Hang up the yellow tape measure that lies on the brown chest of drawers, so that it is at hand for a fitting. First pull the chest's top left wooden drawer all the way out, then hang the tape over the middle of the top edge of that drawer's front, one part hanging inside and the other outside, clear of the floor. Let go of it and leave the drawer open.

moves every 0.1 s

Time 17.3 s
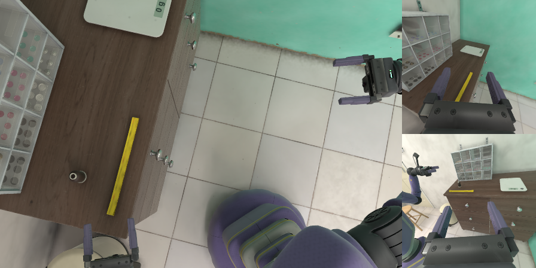C581 R566667303401507492493505600068e633692262 L457668236486507599599505514068e483714172

R500499498 L500500499
R495505496
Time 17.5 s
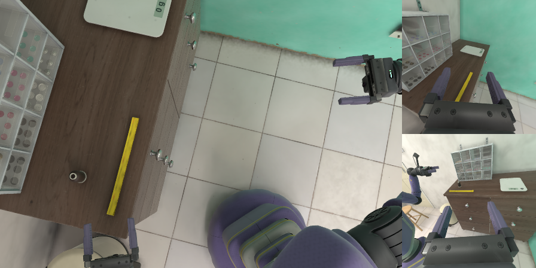C581 R565667302401507492493505600068e633692262 L457668236486507599599505514068e483714172

R487513493500501498500
R478522490500503497500
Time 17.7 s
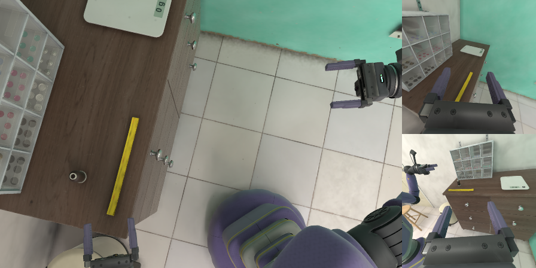C581 R561671301401509494494506600068e633693261 L457668236486507599599505514068e483714172

R471529487501503496500
R466534485501503496500
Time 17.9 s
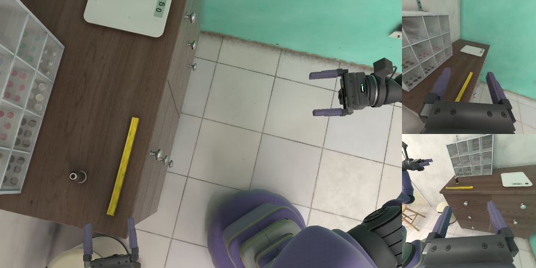C581 R554678298401512496497505600068e632696260 L457668236486507599599505514068e483714172

R464536484500504496497
R464536484500504495500
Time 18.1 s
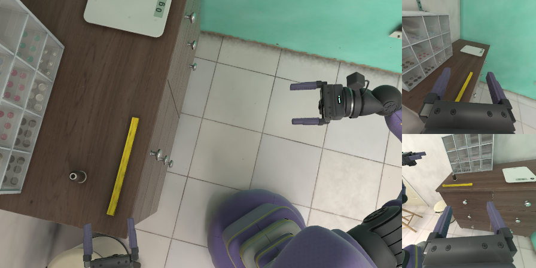C581 R546686295401515499500505600065e632697259 L457668236486507599599505514068e483714172

R465536484501504495500
R466536484501504495500
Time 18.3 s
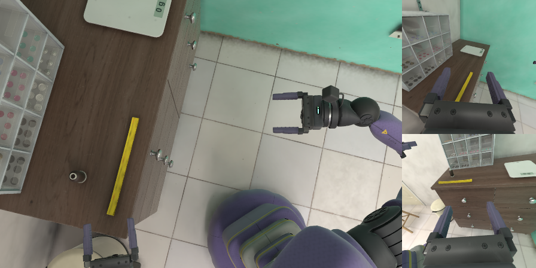C581 R537695291402519502503504600065e631697260 L457668236486507599599505514068e483714172

R466536484500504495500 L501499499
R465536484500504496500e477519508
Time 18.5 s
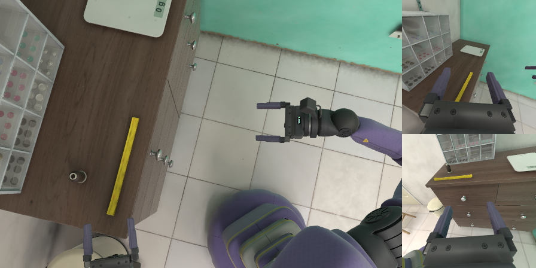C581 R530703288403522505506504600065e628698263 L457668236486507599599505514068e483714172

R465536484501504496497e468534500
R465536484501504495500e463539492
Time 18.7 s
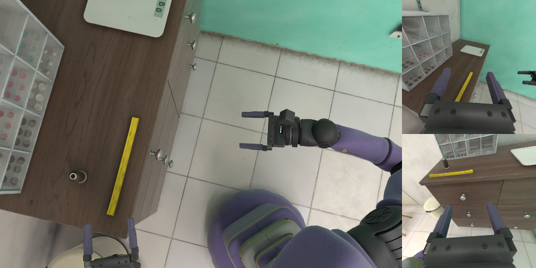C581 R521711284403525508509503600062e622706262 L457668236486508599599505514068e483714172

R464535485500504495500
R464536484500504495500
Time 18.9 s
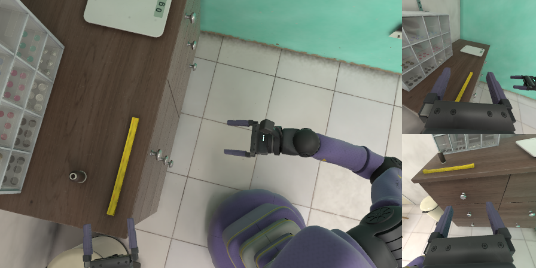C581 R513719281405528511512503599062e613714259 L457668235486507599599505514068e483714172

R465537484500504495500
R466536485500504495500
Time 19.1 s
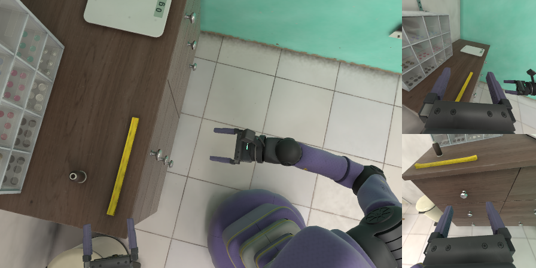C581 R505727278406531514515502599062e604721254 L457668235486507599599505514068e483714172

R465536485500504495500
R465537486500504495497
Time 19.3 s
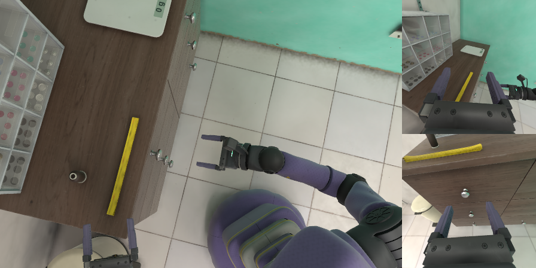C581 R497735275408534516518502598062e596725249 L457668235486507599599505514068e483714172

R466538487500503495497
R468538490500503496500
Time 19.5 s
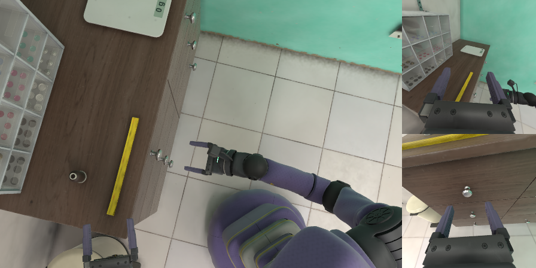C581 R489744272409537518520501598059e587726245 L456668235486507599599505514068e483714172

R470538494501502497500
R476533498
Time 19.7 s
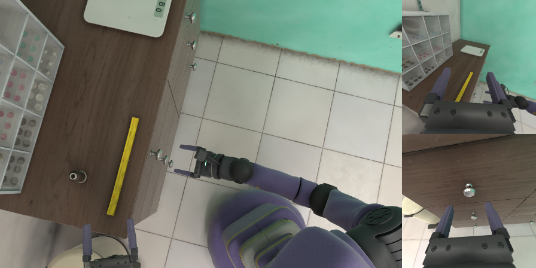C581 R482752271410539519521500598059e579726243 L456668235486507599599505514068e483714172

R485524501
R493513501
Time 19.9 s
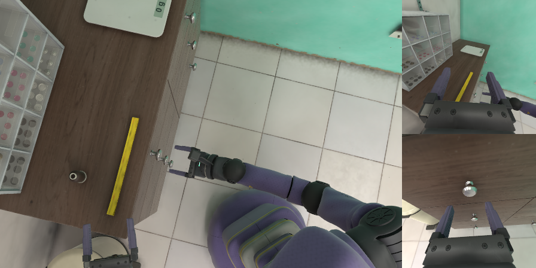C581 R479757271410539520521500598059e574725244 L456668235486507599599505514068e483714172

R499505501
hold
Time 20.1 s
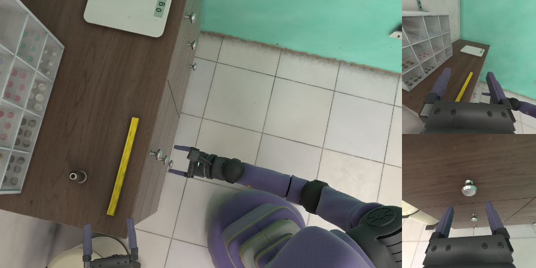C581 R479758271410539520521500598059e573724245 L457668235486507599599505514068e483714172

hold
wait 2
R501498499
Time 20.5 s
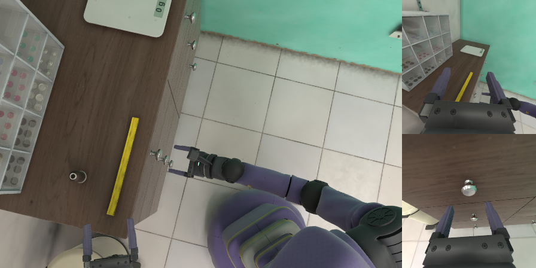C581 R479758271410539520521500598059e573724245 L457668235486507599599505514068e483714172

R502497499
hold
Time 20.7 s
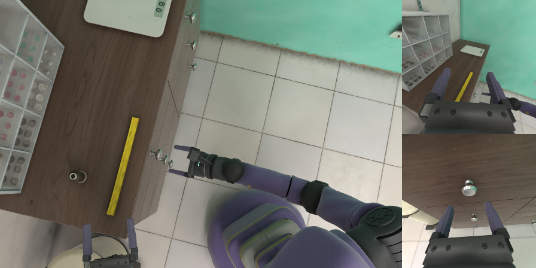C581 R479757271410539520521500598059e574724245 L457668235486507599599505514068e483714172

hold
R500500500500500500496
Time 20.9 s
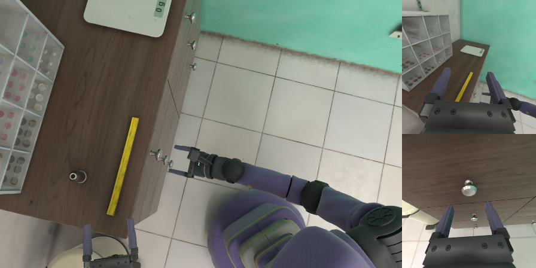C581 R479757271410539520521500598059e574724245 L457668235486507599599505514068e483714172

R491501502
R481502504500501500493
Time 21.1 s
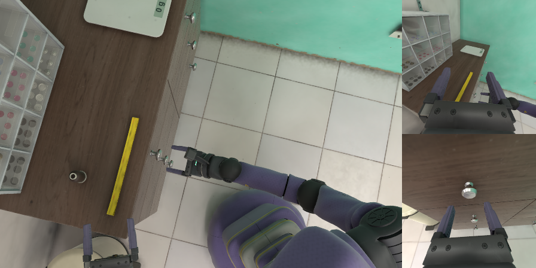C581 R476758272410539520521500598052e571723245 L457668235486507599599505514068e483714172

R478502505 L501499499
R480501504
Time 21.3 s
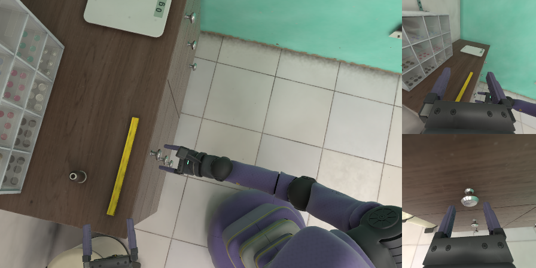C581 R470759273410539520522500598052e565720247 L456668235486507599599505514068e483714172

R483500504
R487499504
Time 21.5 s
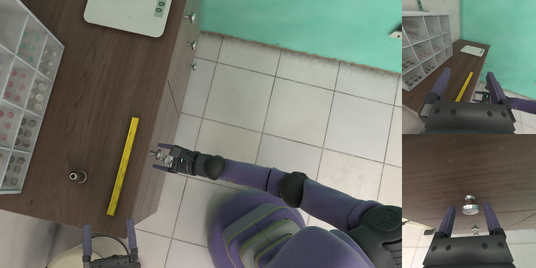C581 R466759274410539520522500598052e559716249 L456668235486507599599505514068e483714172

R494498503
hold
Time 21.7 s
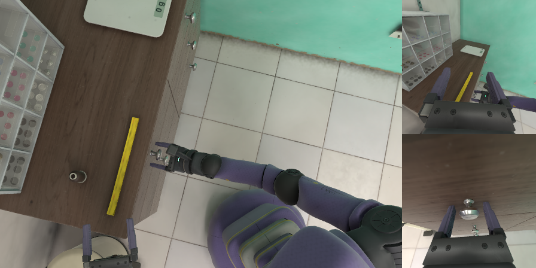C581 R465759275410539521522500598052e555713251 L456668235486507599599505514068e483714172

hold
R503497499500500500460
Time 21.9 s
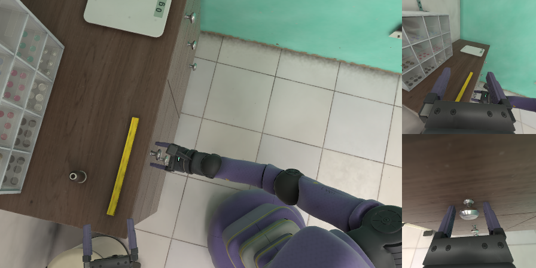C581 R465759275410539521522500598052e555712251 L457668235486507599599505514068e483714172

R503498499500500500460
R502498498500500500460
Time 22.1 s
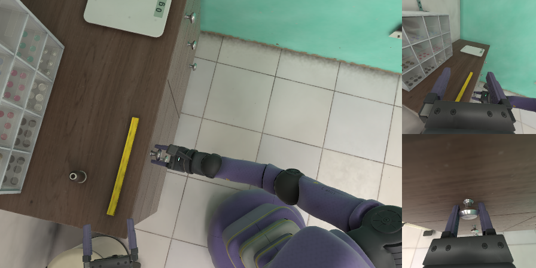C581 R465759275410539521522500598034e555713251 L457668235486507599599505514068e483714172

R502497498500500500466
hold
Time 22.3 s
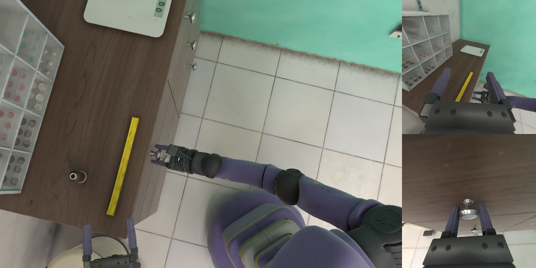C581 R465759275410539521522500598034e555713251 L456668235486507599599505514068e483714172

hold
hold
hold
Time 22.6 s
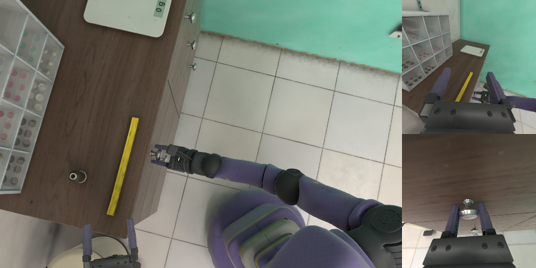C581 R465759275410539520522500598034e555713251 L457668235486507599599505514068e483714172

R511498493499500500500
R524498491
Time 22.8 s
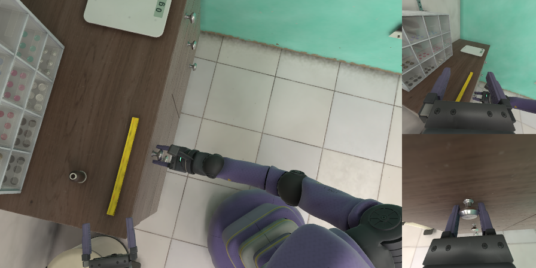C581 R468759275411540520522500598034e558715250 L456668236486508599599505514068e483714172

R538498489500500501500
R545498488
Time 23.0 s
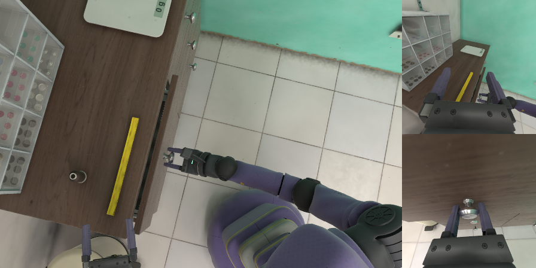C581 R478759272410540520522500598035e569722246 L456668235486507599599505514068e483714171

R543498488e538515480
R540498489e536509483
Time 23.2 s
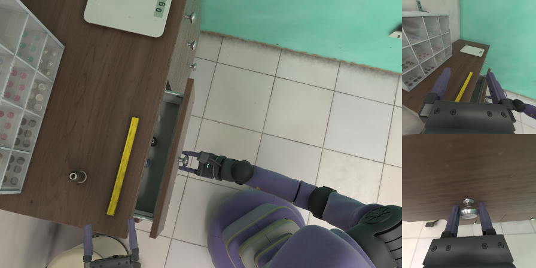C581 R488759270410540520522500598035e579726241 L457668235486507599599505513068e483714171

R540498489e537505488
R541499489e538502492
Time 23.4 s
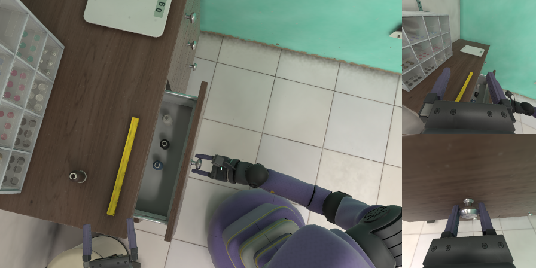C581 R498759268410540520522500598035e589728237 L456668235486507599599505513068e483714172

R541499489e538498493
R541499488e538494494
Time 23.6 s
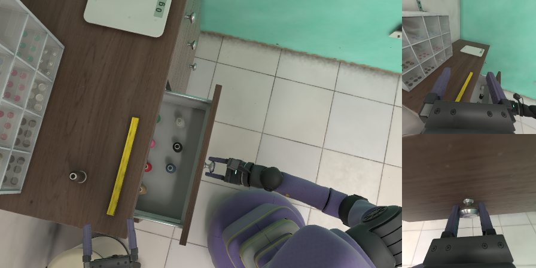C581 R507759266410540520522500598034e598727236 L457668235486507599599505513068e483714172

R541499488e538491496
R542499488e537488497
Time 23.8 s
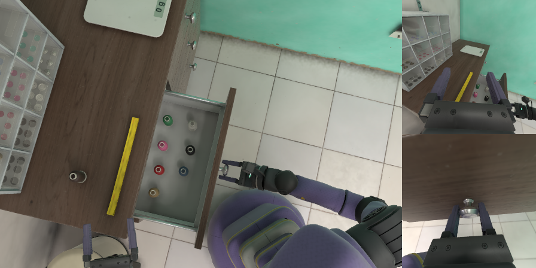C581 R517759263410539520522500598034e608725234 L457668236486507599599505513068e483714172

R542499488
R541500488
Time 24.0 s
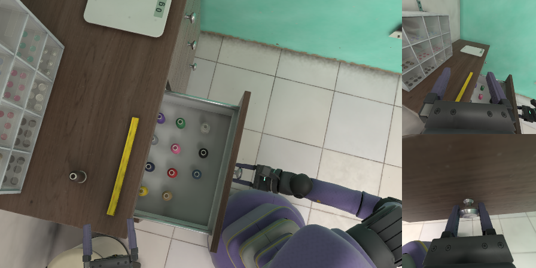C581 R527759261410539520522500598034e617721234 L457668235486507599599505514068e483714172

R538500489
R534500490
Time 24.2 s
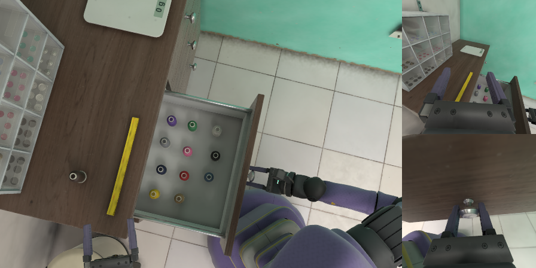C581 R536759259410539520522500598034e625716235 L457668235486507599599505514068e483714172

R525500492
R517500494
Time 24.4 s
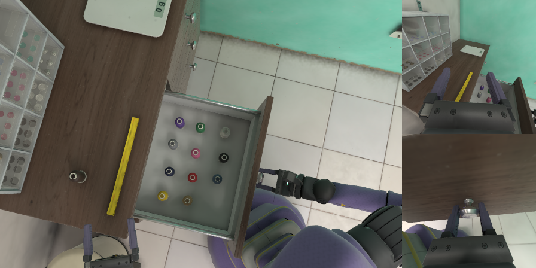C581 R541759258410539520522500598034e630712236 L457668235486507599599505514068e483714172

R514500494
R514500494
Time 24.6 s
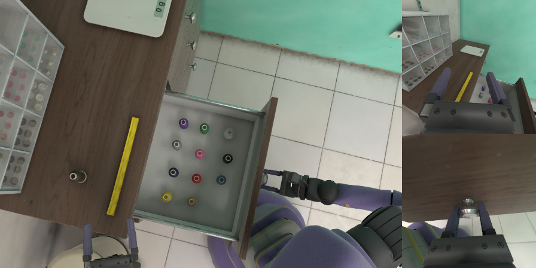C581 R544759257410539520522500598034e632710237 L457668235486507599599505514068e483714172

R514500494
R512500495
